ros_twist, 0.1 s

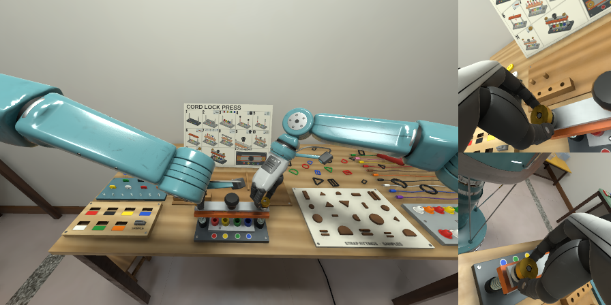R 468 -97 139, 0 -1 -100, -59 80 -1, 12, tips 12 27 124, 16 64 124, 7 44 69. L 470 86 139, 0 0 -100, -93 -38 0, 11, tips 16 -28 124, 16 -65 125, 6 -43 69. Base. Head 0 35. Camera 199 0 497, 81 0 -58, 0 -100 0

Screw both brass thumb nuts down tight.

right_twist: {linear: {x: 0.010, y: -0.004, z: 0.004}, angular: {x: 0.00, y: 0.00, z: -1.96}}
right_gripper: {position: 0.000}
right_thumb: {thumb_x: 0.000, thumb_y: 0.000, thumb_z: 0.000}
right_index: {index_x: 0.000, index_y: 0.000, index_z: 0.000}
right_middle: {middle_x: 0.000, middle_y: 0.001, middle_z: -0.019}
left_twist: {linear: {x: 0.003, y: -0.005, z: -0.002}, angular: {x: 0.02, y: 0.01, z: -1.92}}
left_gripper: {position: 0.000}
left_thumb: {thumb_x: 0.000, thumb_y: 0.000, thumb_z: 0.000}
left_index: {index_x: 0.000, index_y: 0.000, index_z: 0.000}
left_middle: {middle_x: 0.000, middle_y: -0.001, middle_z: -0.018}
cmd_vel: {linear: {x: 0.000, y: 0.000}, angular: {z: 0.00}}
head: {pan: 0.00, tilt: 0.00}
